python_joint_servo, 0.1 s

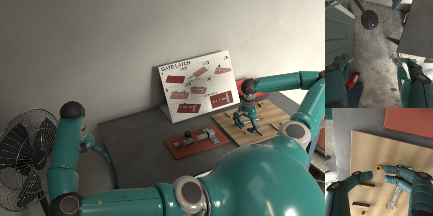R joints 130 103 -103 128 102 -79 43, 394 -328 37, -1 -1 -100, 99 10 -1, 22, tips 0 -21 129, 12 18 131, -12 18 130. L joints 148 109 -96 106 -68 109 -60, 399 422 207, 0 0 -100, 0 -100 0, 126, tips 0 75 145, 12 -74 147, -12 -74 147. Torso joints 385. Base. Camera -406 544 942, 73 -40 -55, -51 -86 -7
right.servo_j([2.263, 1.790, -1.793, 2.235, 1.781, -1.386, 0.753])
right.gripper.move(0.022)
right.move_thumb(0.000, -0.021, 0.129)
right.move_index(0.012, 0.018, 0.131)
right.move_middle(-0.012, 0.018, 0.130)
left.servo_j([2.592, 1.896, -1.680, 1.850, -1.184, 1.906, -1.055])
left.gripper.move(0.126)
left.move_thumb(0.000, 0.075, 0.145)
left.move_index(0.012, -0.074, 0.147)
left.move_middle(-0.012, -0.074, 0.147)
torso.move(0.385)
base.move(0.000, 0.000, 0.000)

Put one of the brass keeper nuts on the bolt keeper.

right.servo_j([2.239, 1.788, -1.788, 2.232, 1.780, -1.372, 0.599])
right.gripper.move(0.023)
right.move_thumb(0.000, -0.021, 0.130)
right.move_index(0.012, 0.020, 0.131)
right.move_middle(-0.012, 0.020, 0.131)
